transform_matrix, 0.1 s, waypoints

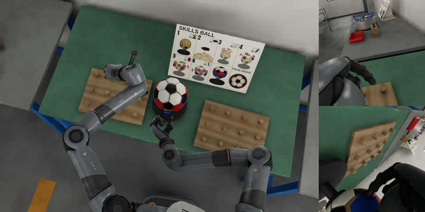R 527 99 953, 96 -22 -19, 16 94 -29, 20, tips 17 21 123, 26 71 125, 6 44 66, -13 42 59. L 710 360 987, 42 5 -91, 11 -99 0, 41, tips 16 -7 124, 27 -85 125, 6 -44 75, -13 -41 67. Base. Camera 103 66 2334, 32 5 -95, 14 -99 0
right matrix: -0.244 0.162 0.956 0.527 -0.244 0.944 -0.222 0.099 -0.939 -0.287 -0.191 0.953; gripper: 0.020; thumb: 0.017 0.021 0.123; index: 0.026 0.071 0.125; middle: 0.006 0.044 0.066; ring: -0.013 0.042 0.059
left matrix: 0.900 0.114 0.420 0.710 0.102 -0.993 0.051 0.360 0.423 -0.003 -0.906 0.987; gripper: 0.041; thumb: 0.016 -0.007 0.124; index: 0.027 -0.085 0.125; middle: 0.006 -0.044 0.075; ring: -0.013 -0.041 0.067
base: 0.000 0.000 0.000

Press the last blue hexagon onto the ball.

right matrix: -0.244 0.162 0.956 0.526 -0.243 0.944 -0.222 0.099 -0.939 -0.286 -0.191 0.953; gripper: 0.005; thumb: 0.018 0.028 0.122; index: 0.026 0.064 0.123; ring: -0.014 0.042 0.059
left matrix: 0.899 0.115 0.423 0.711 0.108 -0.993 0.040 0.360 0.425 0.010 -0.905 0.988; thumb: 0.017 -0.008 0.124; ring: -0.013 -0.041 0.066
